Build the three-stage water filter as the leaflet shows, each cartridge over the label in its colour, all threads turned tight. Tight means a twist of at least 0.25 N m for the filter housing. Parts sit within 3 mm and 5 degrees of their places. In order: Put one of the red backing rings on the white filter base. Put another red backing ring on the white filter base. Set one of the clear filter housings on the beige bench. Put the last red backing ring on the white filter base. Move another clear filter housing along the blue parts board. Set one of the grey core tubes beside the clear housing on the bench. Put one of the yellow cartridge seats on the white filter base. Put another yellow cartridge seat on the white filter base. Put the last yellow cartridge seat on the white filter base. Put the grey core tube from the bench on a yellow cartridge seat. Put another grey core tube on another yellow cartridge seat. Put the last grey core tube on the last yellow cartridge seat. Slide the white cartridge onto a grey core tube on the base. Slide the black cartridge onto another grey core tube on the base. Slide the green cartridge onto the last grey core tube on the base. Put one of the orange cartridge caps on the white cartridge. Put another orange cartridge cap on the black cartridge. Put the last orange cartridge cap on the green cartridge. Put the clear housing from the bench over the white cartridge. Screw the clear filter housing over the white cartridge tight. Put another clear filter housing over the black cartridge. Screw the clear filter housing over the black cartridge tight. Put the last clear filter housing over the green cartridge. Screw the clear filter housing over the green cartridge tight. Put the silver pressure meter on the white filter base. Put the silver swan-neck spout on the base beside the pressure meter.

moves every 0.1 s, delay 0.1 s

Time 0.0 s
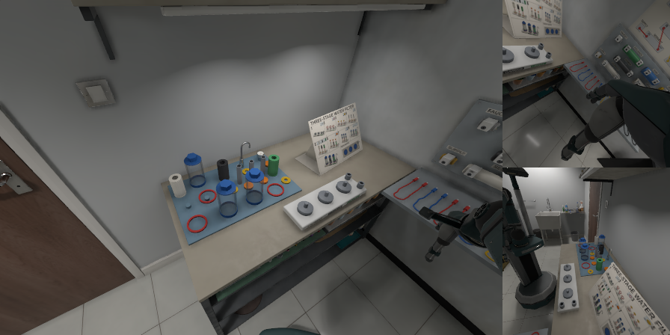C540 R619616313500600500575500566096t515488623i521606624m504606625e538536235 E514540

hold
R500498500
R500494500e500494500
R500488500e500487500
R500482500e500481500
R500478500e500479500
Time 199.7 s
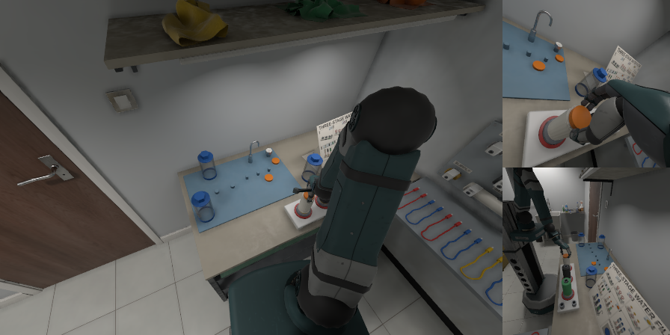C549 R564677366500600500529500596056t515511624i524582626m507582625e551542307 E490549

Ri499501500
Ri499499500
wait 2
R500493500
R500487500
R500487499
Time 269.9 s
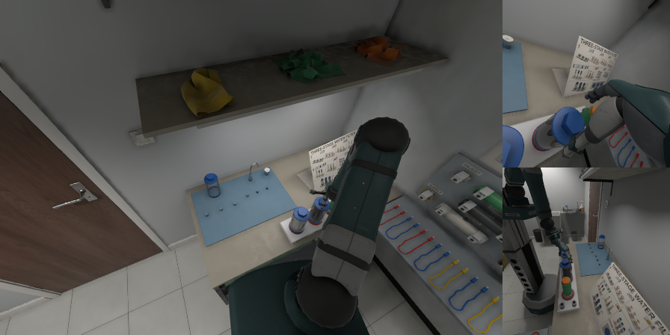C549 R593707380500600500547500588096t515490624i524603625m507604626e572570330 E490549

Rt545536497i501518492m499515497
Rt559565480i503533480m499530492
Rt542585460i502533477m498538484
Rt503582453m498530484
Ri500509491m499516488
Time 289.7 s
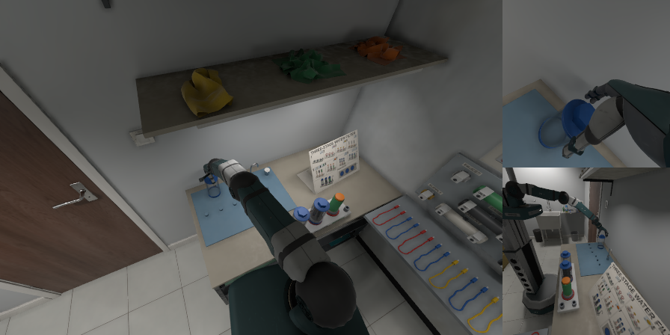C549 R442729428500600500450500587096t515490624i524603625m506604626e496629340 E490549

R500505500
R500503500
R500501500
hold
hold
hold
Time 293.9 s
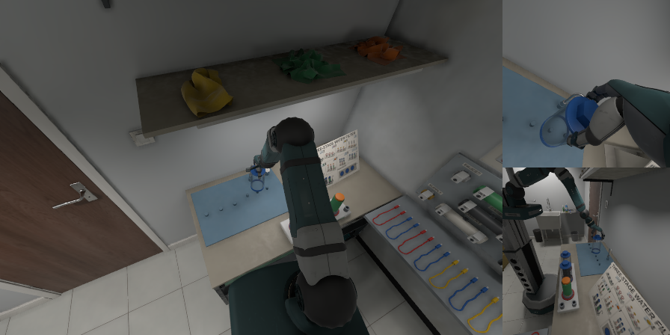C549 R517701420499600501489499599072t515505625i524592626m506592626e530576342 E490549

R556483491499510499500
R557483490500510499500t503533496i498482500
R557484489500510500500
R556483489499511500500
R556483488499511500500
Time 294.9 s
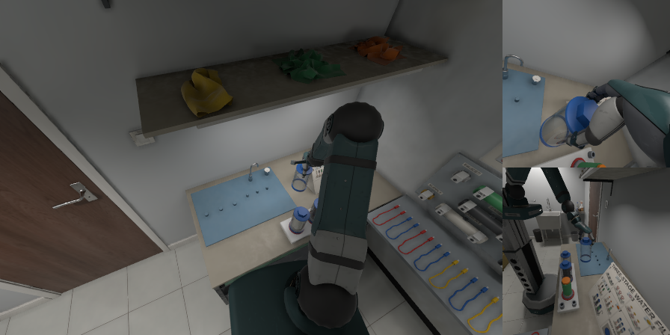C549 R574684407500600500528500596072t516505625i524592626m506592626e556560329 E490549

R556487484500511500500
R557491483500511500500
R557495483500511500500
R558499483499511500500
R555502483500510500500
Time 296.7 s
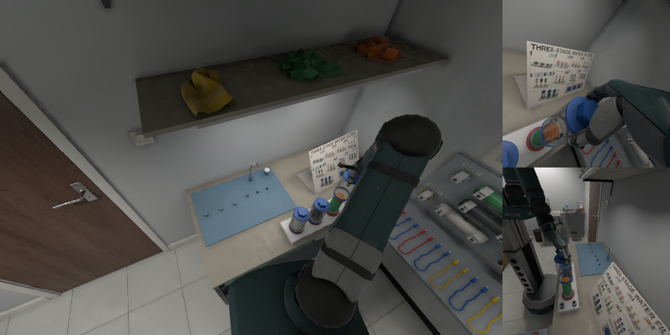C549 R621683392500600500557500582072t515505625i524592626m506592626e576562321 E490549

R500502500
R500506499
R500512499
R500519500
R499527500
R499533500
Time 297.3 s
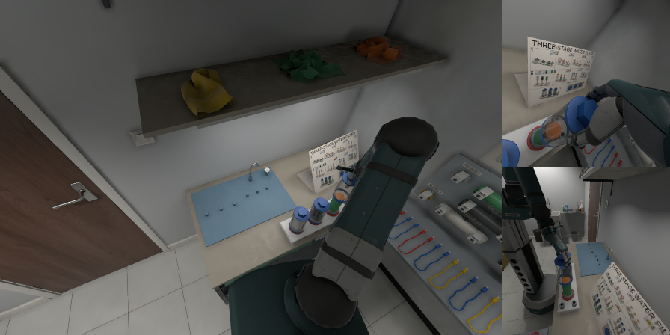C549 R621690392500600500557500582072t515505625i524592626m506592626e578568324 E490549

R500537500
R500537500
R500536500
R500535500
R500527500
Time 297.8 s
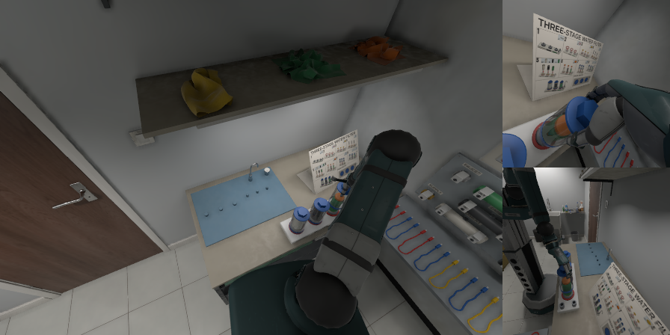C549 R621710392500600500557500582072t515505625i524592626m506592626e583582331 E490549

R500517500
R500508499
R499504499
hold
hold
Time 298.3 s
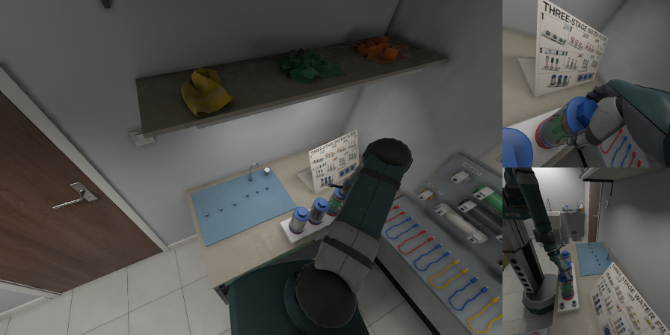C549 R621717392500600500557500582072t515505625i524592626m506592626e584587332 E490549

hold
hold
hold
R501504500
R501508500
R501511500
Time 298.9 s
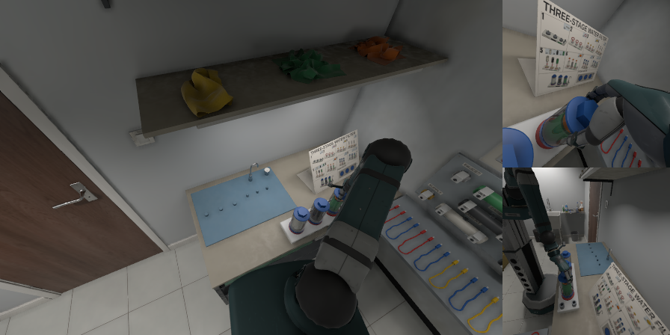C549 R621718392500600500557500582072t515505625i524592626m506592626e584588333 E490549

R500509500
R500505500
Rt500535495m500485498
hold
hold
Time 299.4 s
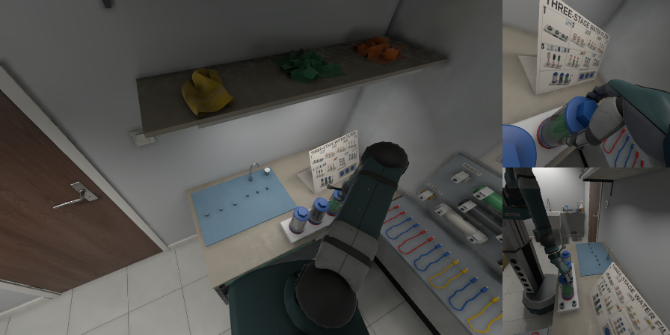C549 R622721393500600500557500582072t516504625i524591626m506591625e585590334 E490549

R501502501t499518499i499491500m500492499
Rt500500501i500500501m500500501
Rt500498500i500503500m500502500
Rt500497500i500505500m500505500
Rt500491499i500511499m500511499
Rt499489499m500511500
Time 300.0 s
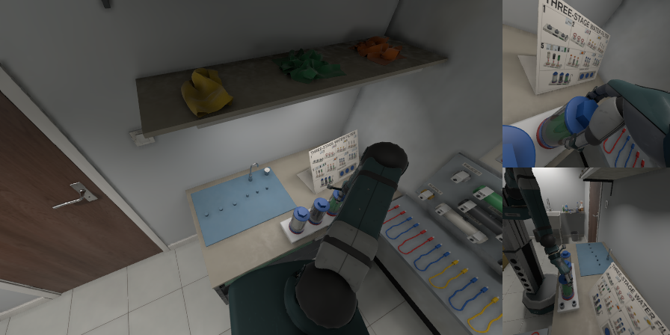C549 R622721393500600500557500582083t516498624i524597626m506596625e585591334 E490549

Rt499490499m500507500
R499500500t499496500
hold
Rt500501501
hold
Rt500501500
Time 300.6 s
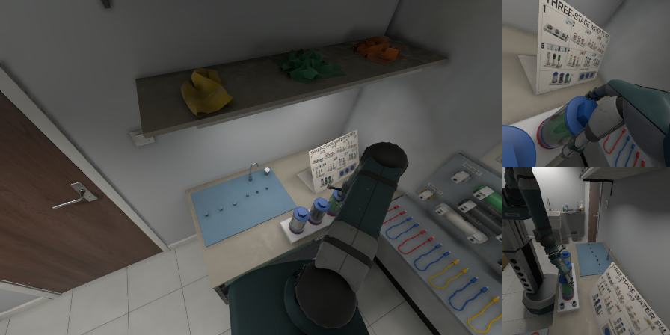C549 R621722393500600500557500582096t515489623i524603625m506603626e585591334 E490549

hold
hold
R500487499
R500475499
R500470500
R500473500
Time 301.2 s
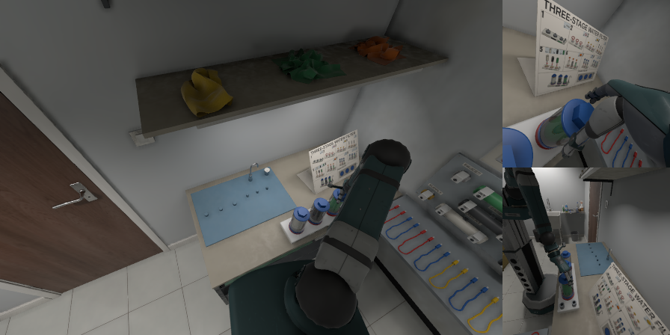C549 R621715392500600500557500582096t515490624i524603625m506603626e583584332 E490549

R500481500
R500488500
R500494500
hold
hold
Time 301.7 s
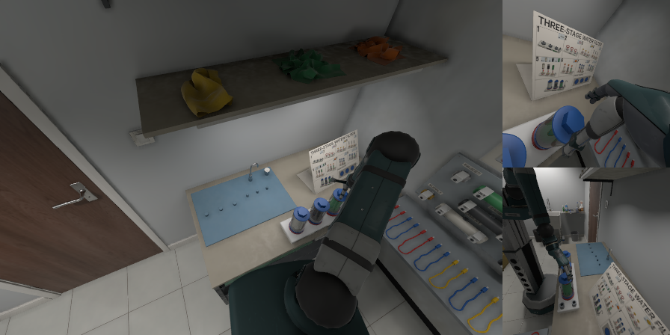C549 R622707392500600500557500582096t515491624i524603625m506603626e582579330 E490549

hold
hold
Rt503503501i500502499m500501500
Rt532521501i500508497m500509499
Rt556551489i502525487m500520496
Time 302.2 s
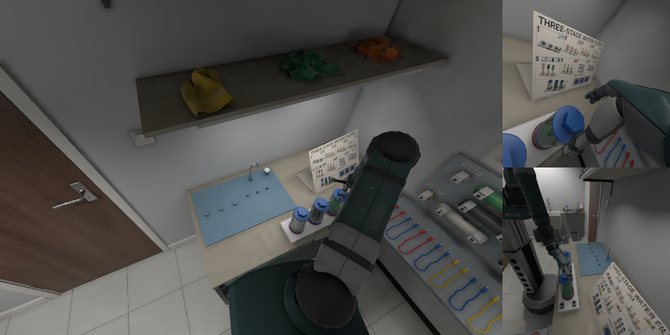C549 R622707392500600500557500582095t522495625i524604625m506605625e582579330 E490549

Rt555578469i503534478m499541484
Rt521588453i502530477m498540479
Rt488570459i501518483m498527483
Rt478541475i501509491m499512489
Rt485515491i499501499m500503497
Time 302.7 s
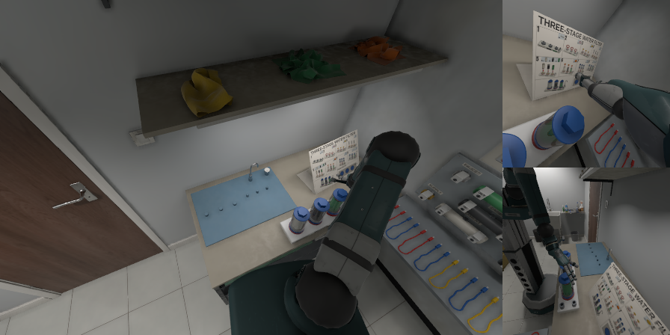C549 R622707392500600500557500582031t564599577i526639603m504651605e582579330 E490549

Rt494496505i494479516m499481514
Rt494479512i490446526m499432521
Rt485465512i493423520m501399491
Rt472456503i497431507m503414456
Rt470461494
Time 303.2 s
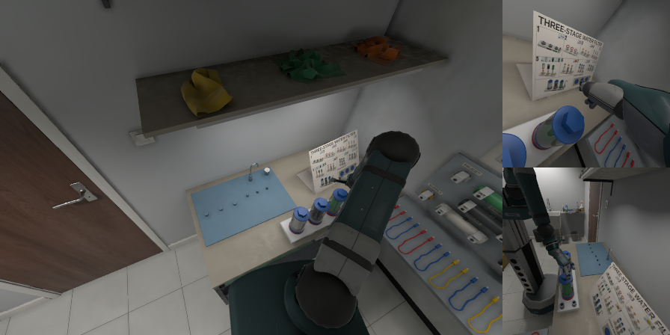C549 R622707392500600500557500582000t544572588i517567629m505554603e582579330 E490549

Rt478473494
Rt490489496i500494499m500499492
Rt497497499
R503499505507500496500t498497498i500497499
R509498513519500487500t498498499m500500499
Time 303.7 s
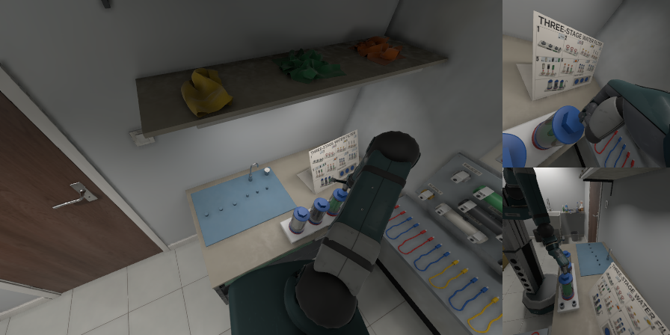C549 R622707393503600504557496582000t523546581i517549625m506544575e582579330 E490549

R511501515521500486500
R508508511512500492500
R504514507
R501519503501500499500
R500519500
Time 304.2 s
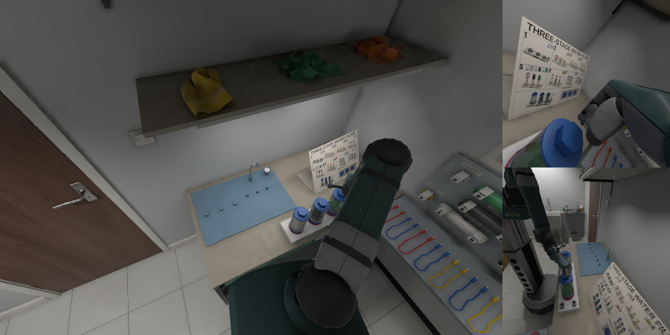C549 R626712399516596522555473579000t521544580i517546624m506544574e584589333 E490549

R499517498
R503512493500501500500
R509507485500503500500
R508505475500504500500
R500505467500504500500t499499501
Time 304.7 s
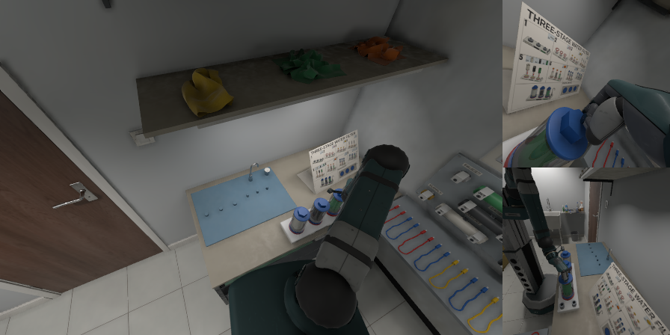C549 R629716394517596522558472577000t522545580i517548625m506544574e587592332 E490549

R487505467i500501500
R472504477500498500500
R464504494499495500500
R465504513499493500500i500499500
R477504527499493501500
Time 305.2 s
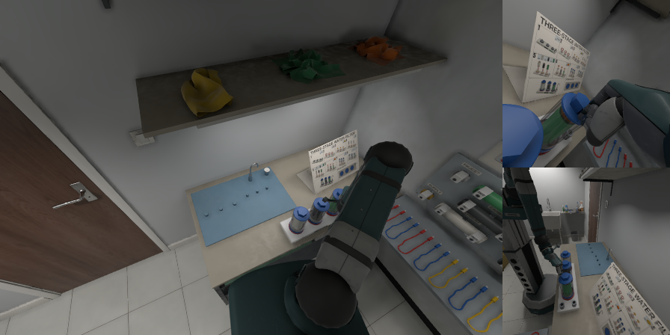C549 R617717387516596523555471579000t521544581i517547624m506544574e584589334 E490549

R493504534499495501500i500502501
R509504532i500502501
R524504524500502500500
R531504508500504500500
R532505489499506500500i499504501
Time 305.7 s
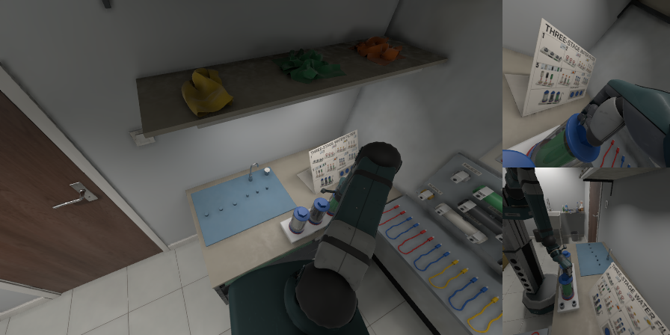C549 R623717399516596523554472579000t522544580i518547624m506544574e585593335 E490549

R523505474500506500500t499500500
R508505465500505500500i499500500
R490505467i499503501
R474505475499499500500
R466504491499496500500i500496499
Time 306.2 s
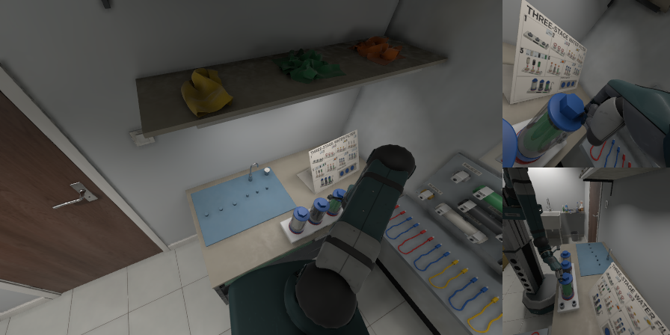C549 R624717385517596523559472576000t521545580i516556627m506544574e587590332 E490549

R464504510499493500500
R473504528499493500500i501494498
R490504537499494500500i501496499
R509504534499498501500i500497499
R523505524499501501500i501496499
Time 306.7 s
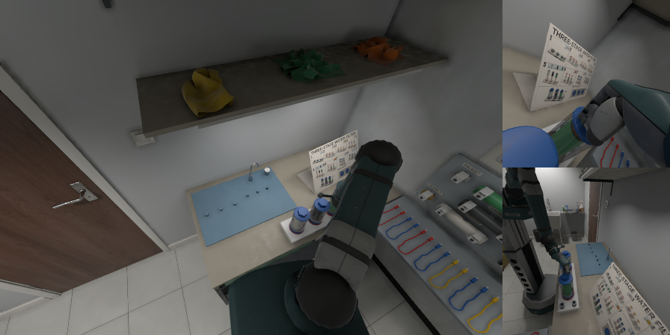C549 R616718397515596524552472581000t521545580i518545624m506544574e582591336 E490549

R530505509499504500500i500499500
R532505491500506500500
R525505476500506500500i499503501
R511505464500505500500
R491505465t499499501i500501500
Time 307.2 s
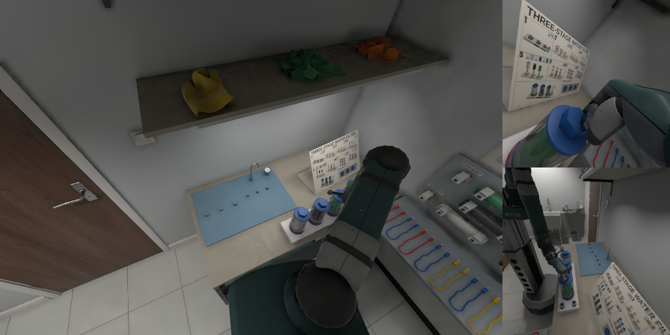C549 R628718391517596522559472576000t521545580i517548625m506544574e588592332 E490549

R474504474500499500500
R466504490499496500500i500499500
R465504508499493500500i500501500
R474504524499493500500i500502501
R488504534499494501500
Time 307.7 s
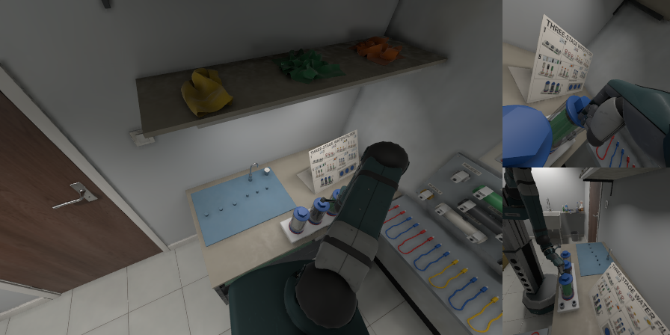C549 R615718389516596523553472580000t521544580i517546624m506544574e583590335 E490549

R505504533499498501500
R521504526500501501500
R527504513500503500500i499502501
R526504499500504500500
R520505493500504500500
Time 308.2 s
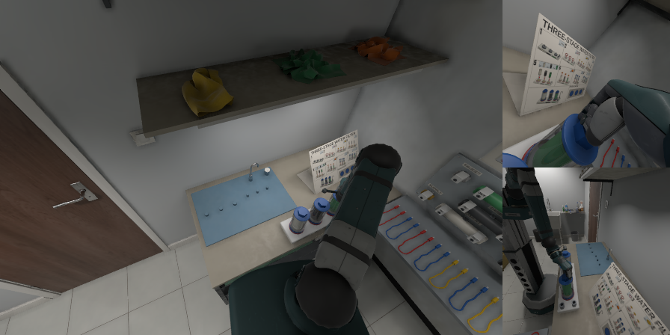C549 R624718399516596523555472579000t521545580i517548625m506544574e585594335 E490549

Ri500499500
hold
hold
R508504494500501500500
R514504486500503500500
